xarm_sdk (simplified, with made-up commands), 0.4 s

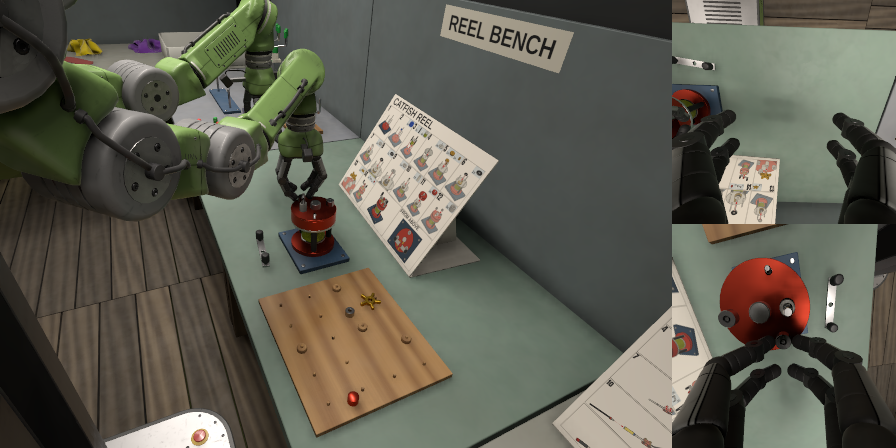R 471 201 131, 0 0 -100, -99 17 0, 18, tips 18 -17 146, 18 17 147, -18 11 144, -18 -11 144. L 446 401 203, 0 0 -100, -1 100 0, 108, tips 18 62 147, 18 -62 146, -18 -62 147, -18 62 147. Base. Camera 191 -527 588, 38 73 -57, 90 -42 6
right.set_servo_cartesian([471.4, 201.1, 131.0, -179.9, -0.1, -99.8])
right.set_gripper_position(119)
right.move_thumb(18.3, -16.7, 146.5)
right.move_index(18.4, 17.0, 146.5)
right.move_middle(-18.4, 11.3, 144.5)
right.move_ring(-18.4, -11.3, 144.3)
left.set_servo_cartesian([446.1, 401.0, 203.0, -179.8, 0.0, -179.6])
left.set_gripper_position(730)
left.move_thumb(18.1, 62.4, 146.8)
left.move_index(18.4, -61.9, 146.4)
left.move_middle(-18.4, -62.1, 146.8)
left.move_ring(-18.4, 61.5, 146.8)
base.move(0.0, 0.0, 0.0)

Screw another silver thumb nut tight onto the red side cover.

right.set_servo_cartesian([456.3, 196.6, 130.3, -180.1, -0.1, -48.0])
right.move_thumb(18.3, -15.9, 146.4)
right.move_index(18.4, 17.1, 146.5)
right.move_middle(-18.4, 16.4, 146.6)
right.move_ring(-18.4, -16.4, 146.4)
left.set_servo_cartesian([446.4, 401.0, 202.9, -179.9, 0.0, -179.6])
left.move_thumb(18.7, 62.7, 146.5)
left.move_index(18.4, -61.8, 147.2)
left.move_middle(-18.4, -61.7, 147.1)
left.move_ring(-18.4, 62.2, 146.7)
base.move(-0.1, 0.1, 0.0)
